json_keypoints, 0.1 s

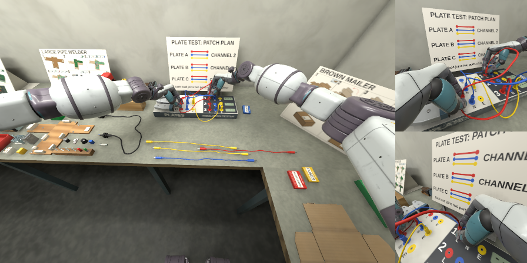R 936 -49 863, -20 54 -82, 94 35 0, 0, tips 21 44 152, 24 70 154, 9 55 79. L 822 132 865, 3 -55 -83, -100 5 -7, 0, tips 23 -43 153, 24 -70 155, 9 -56 78. Base. Camera 222 3 1353, 63 3 -78, 4 -100 0
{"right": {"points": [959.8, -114.0, 961.1, 926.2, -52.6, 863.1, 945.0, -45.6, 863.1], "thumb": [21.2, 43.6, 152.2], "index": [24.4, 69.9, 154.2], "middle": [8.7, 55.3, 78.8]}, "left": {"points": [818.0, 197.8, 965.0, 812.2, 132.3, 864.1, 832.1, 131.4, 865.5], "thumb": [22.6, -43.4, 153.0], "index": [24.3, -69.7, 155.1], "middle": [8.8, -56.0, 78.4]}, "base": [0.0, 0.0, 0.000]}

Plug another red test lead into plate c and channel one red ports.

{"right": {"points": [959.8, -113.2, 956.4, 926.2, -51.8, 858.4, 945.0, -44.8, 858.4], "thumb": [23.2, 58.0, 147.7], "index": [27.2, 56.6, 149.4], "middle": [8.7, 55.3, 78.6]}, "left": {"points": [817.7, 197.7, 960.4, 811.9, 132.2, 859.5, 831.9, 131.3, 861.0], "thumb": [23.6, -59.4, 147.9], "index": [27.5, -54.3, 149.6]}}
